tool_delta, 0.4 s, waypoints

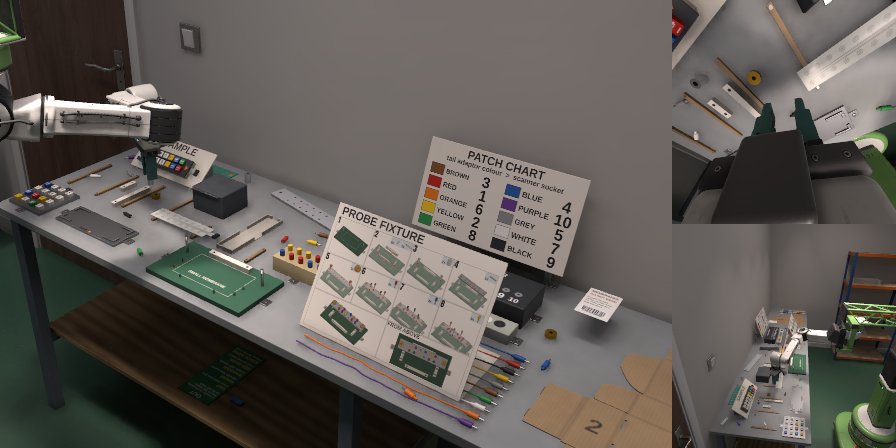R -512 963 1999, 0 100 0, 48 0 -88, 31. Base. Camera 1079, 1 49 87, 100 -3 0

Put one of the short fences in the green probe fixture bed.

R475367509500500456500 B500500500
